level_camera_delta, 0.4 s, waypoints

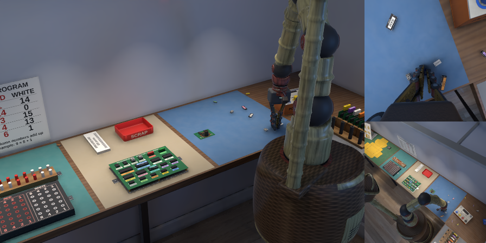R 417 967 1683, 0 100 -1, 99 0 13, 6. Base. Camera 990, -1 49 87, 100 1 0

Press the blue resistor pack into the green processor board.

R460440470500478500494
